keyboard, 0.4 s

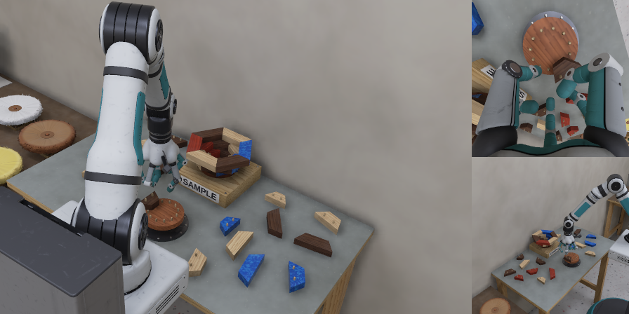R -139 928 1170, 0 100 0, -79 0 61, 57, tips 0 -37 147, 26 -8 108, 21 29 146, -22 30 147, -25 -9 108. Base. Camera 1048, 5 58 82, 100 -8 0

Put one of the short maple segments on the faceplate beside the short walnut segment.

> a1 B 5 67 0.0
